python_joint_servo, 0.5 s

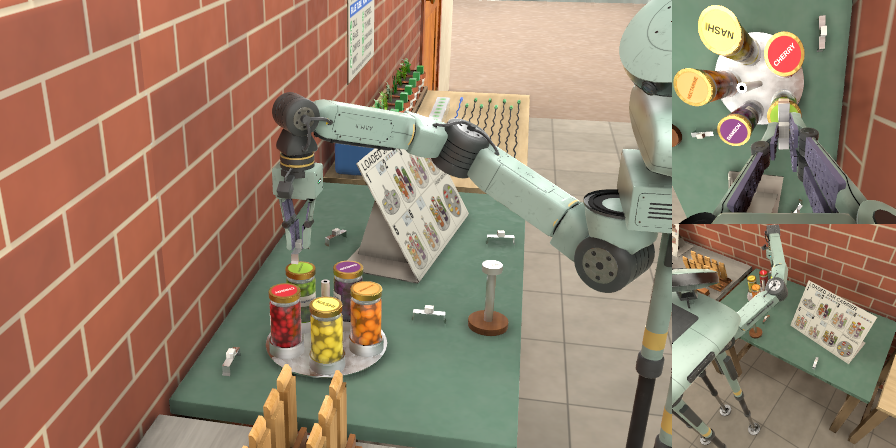R joints 32 112 -81 68 -72 106 -46, 809 52 201, 0 0 -100, 100 -6 0, 13. Torso joints 617. Base. Camera 423 1407 848, 21 -89 -40, -98 -22 -1
arm.servo_j([0.554, 1.958, -1.411, 1.182, -1.259, 1.853, -0.806])
arm.gripper.move(0.013)
torso.move(0.617)
base.move(0.000, 0.000, 0.000)

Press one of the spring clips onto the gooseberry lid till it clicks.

arm.servo_j([0.576, 1.923, -1.426, 1.236, -1.275, 1.813, -0.789])
arm.gripper.move(0.000)
